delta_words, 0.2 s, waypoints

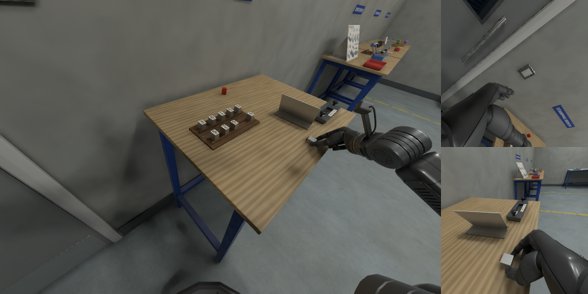R 376 335 398, -44 78 45, 72 0 69, 12, tips 15 26 125, 16 62 126, 7 44 74, -10 40 66, -21 39 60. L -251 2 128, 46 5 89, 87 -25 -44, 96, tips 15 12 123, 21 -106 124, 4 -106 125, -13 -107 122, -28 -104 102. Base. Camera 351, 7 70 71, 100 -10 0

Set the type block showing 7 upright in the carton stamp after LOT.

R right 0 close 12t500512497i501488495m500500498r500500498l500500498 L right 0 tipaway 0
